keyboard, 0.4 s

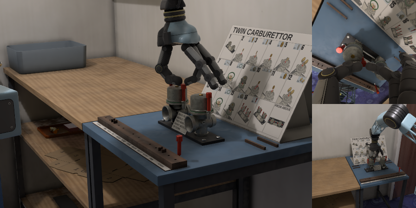R 69 298 1430, 11 99 -6, 87 -13 -48, 7, tips 0 -16 158, 30 105 172, 0 14 161, -30 105 172. Base. Camera 1232, -1 24 97, 100 3 0

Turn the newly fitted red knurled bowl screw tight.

> e37 x7 thumb 0 2 -1 index 0 -3 1 middle 0 -2 -2 ring 0 -2 1
